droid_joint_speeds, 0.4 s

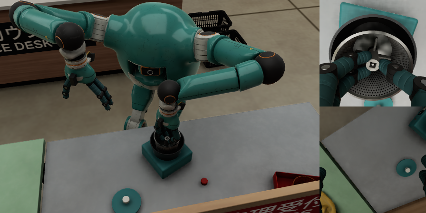R joints 154 59 -88 89 123 -100 -25, 493 -92 1030, 0 0 -100, 0 100 0, 126, tips 0 -75 146, 12 74 147, -12 74 147. L joints 142 75 -100 123 -72 76 133, 440 160 845, 1 -1 -100, 50 86 0, 8, tips 0 16 145, 12 -10 146, -12 -9 146. Torso joints 310. Base. Camera 1041 297 1696, -65 -18 -74, -26 96 0

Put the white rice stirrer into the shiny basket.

[0.00, 0.00, 0.00, 0.00, 0.00, 0.00, 0.00, 0.00, 0.000, 0.000, 0.000, 0.000, 0.000, 0.000, 0.000, 0.000, 0.000, -0.02, -0.01, -0.04, 0.01, -0.04, -0.05, 0.01, 1.00, 0.000, 0.000, 0.000, 0.000, 0.000, 0.000, 0.000, 0.000, 0.000, 0.001, 0.000, 0.000, 0.000]
